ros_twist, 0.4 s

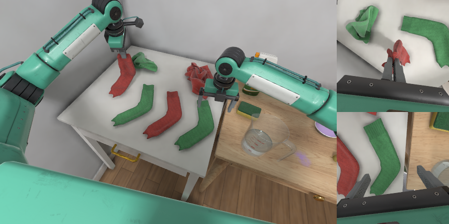R 572 -80 875, 0 0 -100, 0 -100 0, 110. L 699 337 976, 26 7 -96, -94 -21 -26, 4. Base. Head 12 52. Camera 130 17 1370, 60 13 -79, 21 -98 0

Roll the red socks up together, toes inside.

right_twist: {linear: {x: 0.000, y: 0.000, z: 0.000}, angular: {x: 0.00, y: 0.00, z: 0.00}}
right_gripper: {position: 0.110}
left_twist: {linear: {x: -0.053, y: -0.093, z: 0.107}, angular: {x: 0.05, y: -0.20, z: -0.03}}
left_gripper: {position: 0.005}
cmd_vel: {linear: {x: 0.000, y: 0.000}, angular: {z: 0.000}}
head: {pan: 0.00, tilt: 0.00}
